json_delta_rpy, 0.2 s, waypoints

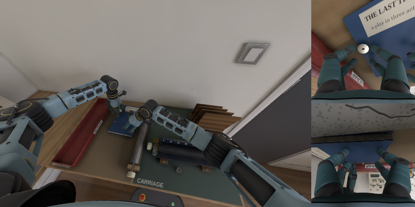R 437 219 45, 6 59 -81, -99 10 0, 60, tips 19 -38 131, 19 38 131, -19 38 131, -19 -38 131. L 512 325 38, -7 4 -100, -48 -88 0, 32, tips 18 24 131, 19 -24 131, -19 -23 131, -19 23 131. Base. Camera 130 14 585, 67 11 -74, 16 -99 0

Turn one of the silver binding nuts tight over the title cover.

{"right": {"position": {"x": 0.4, "y": -0.5, "z": -8.0}, "rotation": {"roll": -0.1, "pitch": 0.2, "yaw": -0.1}, "grip": 0.58, "thumb": {"thumb_x": 0.2, "thumb_y": -2.6, "thumb_z": 0.8}, "index": {"index_x": 0.0, "index_y": 3.7, "index_z": 0.3}, "middle": {"middle_x": 0.0, "middle_y": 0.3, "middle_z": 0.0}, "ring": {"ring_x": 0.0, "ring_y": -0.9, "ring_z": -0.2}}, "left": {"position": {"x": -1.3, "y": -11.2, "z": -0.9}, "rotation": {"roll": 0.0, "pitch": 0.1, "yaw": 36.0}, "thumb": {"thumb_x": 0.0, "thumb_y": -0.1, "thumb_z": 0.0}, "index": {"index_x": 0.0, "index_y": 0.4, "index_z": -0.1}, "middle": {"middle_x": 0.0, "middle_y": 0.3, "middle_z": 0.1}, "ring": {"ring_x": 0.0, "ring_y": 0.3, "ring_z": 0.1}}}
